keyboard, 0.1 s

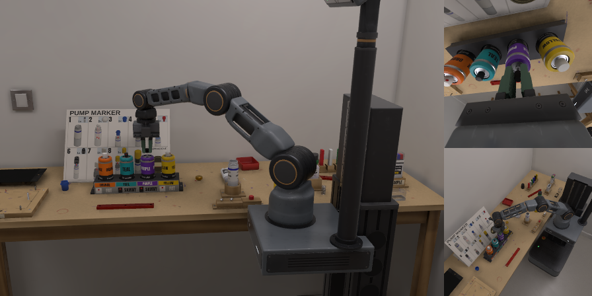R -276 487 1598, 0 100 -1, 99 0 12, 13. Base. Camera 647, 0 29 96, 100 -1 0

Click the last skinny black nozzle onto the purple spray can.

> f3 x13
